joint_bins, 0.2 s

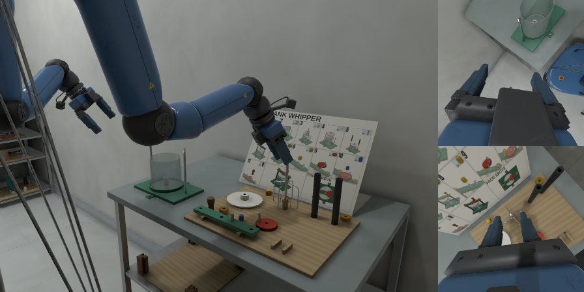R joints 2 9 93 -15 -76 -151, 592 -286 179, 44 -26 -86, -51 -86 0, 38. L joints 42 -12 125 34 -99 -99, 393 328 234, 50 -30 -81, -83 -44 -35, 94. Torso joints 845. Base. Camera -196 -710 453, 74 62 -27, 65 -76 0

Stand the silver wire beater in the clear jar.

131 133 109 128 142 129 104 128 128 128 128 128 128 255 128 128 128 128
